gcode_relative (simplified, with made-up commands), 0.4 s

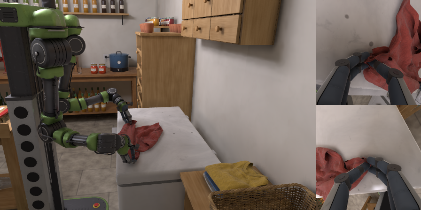R 413 -261 873, 36 33 -87, -37 -81 -45, 0, tips 0 -5 146, 12 5 147, -12 6 147. L 413 182 876, 37 -32 -87, 39 -80 46, 0, tips 0 6 145, 12 -6 147, -12 -4 146. Base. Camera 388 -1235 1484, 14 94 -32, 99 -15 1

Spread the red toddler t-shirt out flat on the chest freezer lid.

T1 G91 G1 X-5.2 Y-0.3 Z2.5 A0.0 B-0.5 C0.0 S0.0
T2 G91 G1 X-5.9 Y0.0 Z2.8 A0.0 B-0.3 C0.0 S0.3
M100 (base) -4.5 -0.1 0.0
